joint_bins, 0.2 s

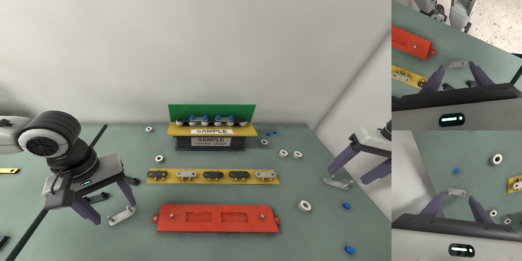R joints 95 73 -97 92 -89 87 -144, 451 -453 67, 0 0 -100, 29 96 0, 78. L joints 115 69 -121 139 97 -77 103, 273 241 63, -10 -7 -99, -60 80 0, 78. Torso joints 309. Base. Camera 153 9 484, 73 8 -68, 11 -99 0

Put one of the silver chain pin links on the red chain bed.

128 128 128 128 128 128 128 156 118 126 124 127 116 135 128 156 128 128 128 128
